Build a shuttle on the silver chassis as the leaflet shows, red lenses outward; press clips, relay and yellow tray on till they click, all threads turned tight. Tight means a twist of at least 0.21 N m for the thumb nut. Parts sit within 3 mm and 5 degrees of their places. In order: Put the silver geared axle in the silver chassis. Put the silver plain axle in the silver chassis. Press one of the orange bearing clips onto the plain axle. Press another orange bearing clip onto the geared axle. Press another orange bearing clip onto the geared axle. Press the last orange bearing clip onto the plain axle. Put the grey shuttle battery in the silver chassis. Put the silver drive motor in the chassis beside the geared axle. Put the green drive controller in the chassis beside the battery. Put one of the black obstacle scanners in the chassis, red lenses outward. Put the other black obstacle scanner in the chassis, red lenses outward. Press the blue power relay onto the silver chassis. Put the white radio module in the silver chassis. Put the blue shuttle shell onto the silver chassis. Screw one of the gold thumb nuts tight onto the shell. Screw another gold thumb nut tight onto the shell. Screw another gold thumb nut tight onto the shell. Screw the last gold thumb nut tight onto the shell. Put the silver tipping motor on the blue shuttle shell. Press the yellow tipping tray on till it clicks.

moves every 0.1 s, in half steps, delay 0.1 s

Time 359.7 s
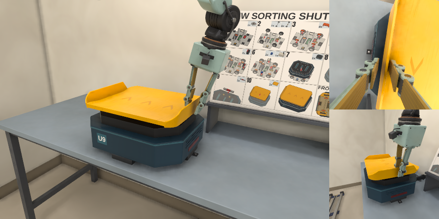C520 R529572460479597511414477545030e478419386

R500496500
R504476498
R508454496
R513438492
R511432491498500499500
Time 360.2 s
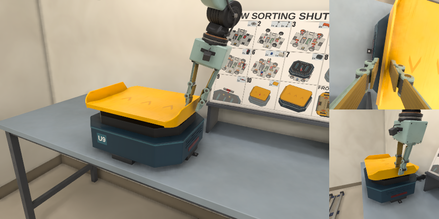C520 R530567459479597511414477545030e477417384

R500420483495500494500
R484410474492500487540
R467406457490500483540
R458410442488500482540
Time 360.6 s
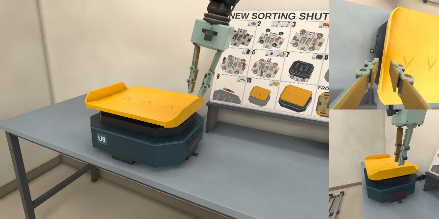C520 R531551456484598509413482546030e470407378

R455424436488500482540
R458446442487500483540
R469476458490500490540
R480496473491498496540
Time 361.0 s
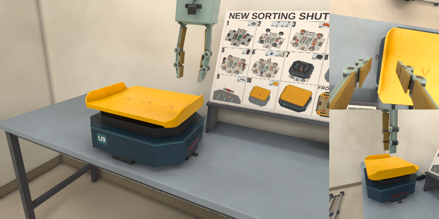C520 R522535443498600504412496547075e453390368

R491506486493498500531
R495502496497500500500
hold
hold
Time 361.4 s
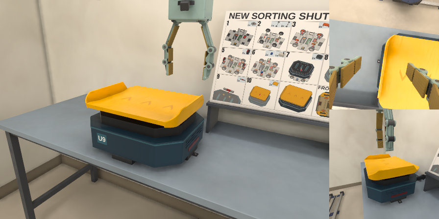C520 R519534440501600501411500546120e450388366

R500502500
hold
hold
hold
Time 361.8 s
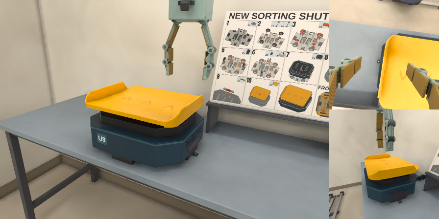C520 R519534440500600501411500546120e450388366

hold
hold
hold
hold
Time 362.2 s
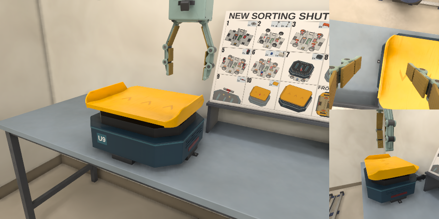C520 R519534440500600500411500546120e450388366

hold
hold
hold
hold
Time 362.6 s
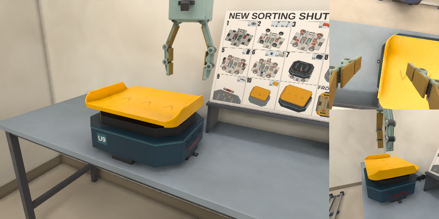C520 R519534440500600500411500546120e450388366

done
